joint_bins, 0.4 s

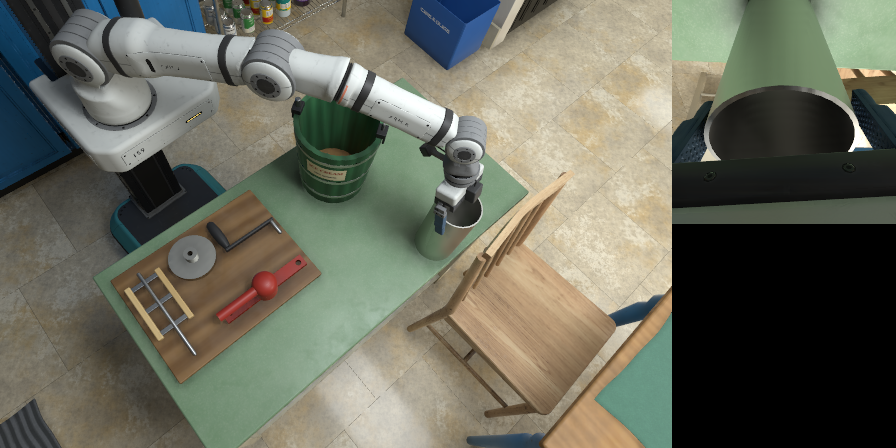R joints -30 72 33 -7 62 27, 778 381 176, 26 3 -97, -9 100 0, 110. Torso joints 605. Base. Camera 863 -170 1054, -25 34 -91, 70 71 7

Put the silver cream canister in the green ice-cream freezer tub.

128 131 123 128 131 128 255 128 128 128 128
